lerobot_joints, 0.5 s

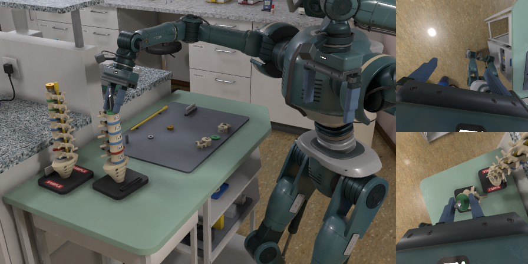R joints 102 56 -96 86 -86 66 5, 597 -300 1083, 43 20 -88, 42 -91 0, 32. L joints -2 124 32 107 -47 103 -147, 322 335 1261, 0 0 -100, 0 -100 0, 110. Torso joints 429. Base. Camera 954 999 1639, -40 -80 -44, -89 46 -2
{"right_j1.pos": 102.1, "right_j2.pos": 55.7, "right_j3.pos": -96.3, "right_j4.pos": 85.8, "right_j5.pos": -86.3, "right_j6.pos": 65.7, "right_j7.pos": 5.4, "right_grip.pos": 29, "left_j1.pos": -1.6, "left_j2.pos": 124.3, "left_j3.pos": 32.1, "left_j4.pos": 107.1, "left_j5.pos": -47.2, "left_j6.pos": 103.3, "left_j7.pos": -147.1, "left_grip.pos": 100, "t1.pos": 428.9, "forward.pos": 0.0, "left.pos": 0.0, "turn_left.pos": 0.0}

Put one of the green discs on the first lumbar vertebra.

{"right_j1.pos": 102.0, "right_j2.pos": 55.7, "right_j3.pos": -96.4, "right_j4.pos": 85.8, "right_j5.pos": -86.4, "right_j6.pos": 65.6, "right_j7.pos": 5.4, "right_grip.pos": 42, "left_j1.pos": -1.6, "left_j2.pos": 124.3, "left_j3.pos": 32.1, "left_j4.pos": 107.1, "left_j5.pos": -47.2, "left_j6.pos": 103.3, "left_j7.pos": -147.1, "left_grip.pos": 100, "t1.pos": 428.8, "forward.pos": 0.0, "left.pos": -0.1, "turn_left.pos": 0.0}
